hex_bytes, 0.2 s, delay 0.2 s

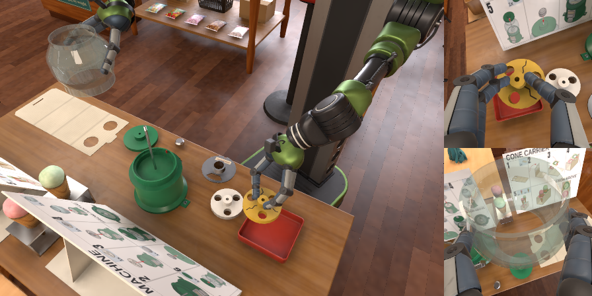R -316 395 645, -57 57 -58, -71 0 70, 126, tips 0 -77 144, 12 77 145, -12 74 146. L 93 589 376, -43 67 -61, -62 27 73, 23, tips 0 18 145, 12 -25 147, -12 -18 148. Base. Camera 1502, 0 75 67, 100 0 0

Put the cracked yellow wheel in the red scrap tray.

8008008008008008000B38008008008008008008008008007AD7F683D81B7F77F8EF4800800800800800800800800800800800800
